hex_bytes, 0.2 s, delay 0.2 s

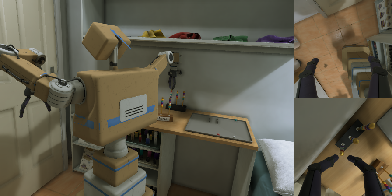R 228 330 1682, -1 100 0, 35 0 -94, 23, tips 0 -20 146, 0 19 147. L -592 385 1053, 0 100 0, 61 0 79, 126, tips 0 75 146, 0 -74 147. Base. Camera 521, 1 25 97, 100 -5 0

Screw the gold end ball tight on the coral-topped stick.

80F7F78137F78127FED24800800800800800800800800800800800800000800800800800800800800800800
